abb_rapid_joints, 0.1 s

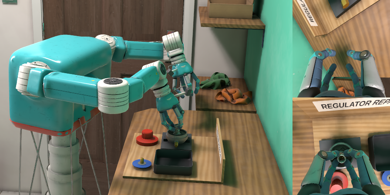R joints 89 31 -71 104 66 -87 -145, 479 -21 919, 40 7 -91, -51 -81 -28, 20, tips 0 -16 123, 18 0 123, 0 17 123, -17 0 123. L joints 69 55 -42 121 -108 100 -75, 465 191 979, 39 -9 -92, -79 -55 -28, 41, tips 0 28 123, 27 0 123, 0 -27 123, -27 0 123. Torso joints 374. Base. Camera 917 -1577 1560, -32 89 -32, 94 34 2
T_ROB_R: MoveAbsJ [88.8,31.3,-71.4,103.7,66.4,-87.0,-145.0], vmax, fine, tool0;
T_ROB_R: g_MoveTo 20.2;
T_ROB_R: Set_thumb [0.0,-16.1,123.2];
T_ROB_R: Set_index [17.5,0.0,123.0];
T_ROB_R: Set_middle [0.0,17.5,123.1];
T_ROB_R: Set_ring [-17.0,0.0,122.9];
T_ROB_L: MoveAbsJ [69.1,54.5,-41.8,121.1,-107.8,100.1,-74.9], vmax, fine, tool0;
T_ROB_L: g_MoveTo 41.0;
T_ROB_L: Set_thumb [0.0,27.6,123.2];
T_ROB_L: Set_index [26.9,0.0,123.2];
T_ROB_L: Set_middle [0.0,-26.9,123.2];
T_ROB_L: Set_ring [-26.9,0.0,123.2];
Set_torso [374.3];
Set_base [0.0,0.0,0.0];

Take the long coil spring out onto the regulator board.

T_ROB_R: MoveAbsJ [88.9,31.0,-71.6,103.4,66.5,-87.2,-145.1], vmax, fine, tool0;
T_ROB_R: Set_thumb [0.0,-15.3,123.0];
T_ROB_R: Set_index [14.3,0.0,122.9];
T_ROB_R: Set_middle [0.0,17.0,123.6];
T_ROB_R: Set_ring [-14.0,0.0,122.8];
T_ROB_L: g_MoveTo 41.2;
T_ROB_L: Set_thumb [0.0,28.0,122.9];
T_ROB_L: Set_index [27.2,0.0,123.3];
T_ROB_L: Set_middle [0.0,-27.2,123.3];
T_ROB_L: Set_ring [-27.2,0.0,123.3];
